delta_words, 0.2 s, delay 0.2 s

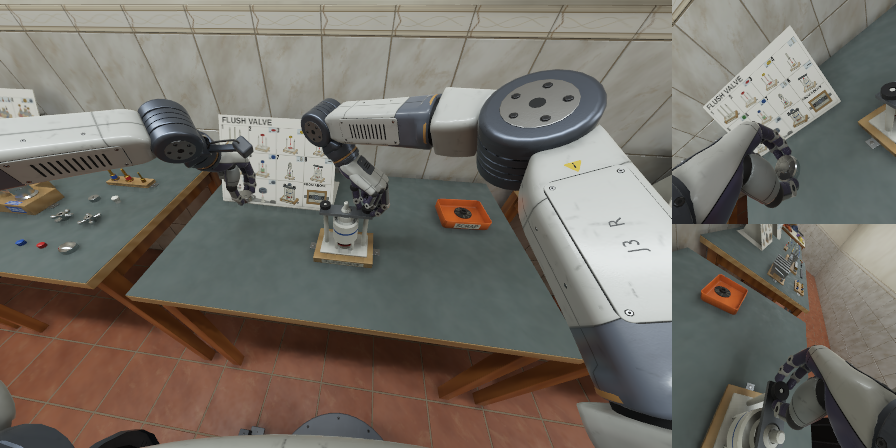R 80 364 429, 0 100 0, 93 0 -37, 23, tips 12 26 124, 24 63 125, 0 65 126, -10 43 56, -22 42 51. L -227 340 449, 0 100 0, -13 0 -99, 34, tips 15 -22 124, 23 -70 125, 6 -71 126, -10 -43 56, -22 -42 51. Base. Head 3 45. Camera 542, 0 70 71, 100 0 0

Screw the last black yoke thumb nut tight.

R left 1 near 1 tipaway 0 open 16t502494501i499511500m505509499r500497505l500498504 L right 0 tipaway 0 close 15t500492498i499504499m500504500r500500500l501501501 B500500500 E499500
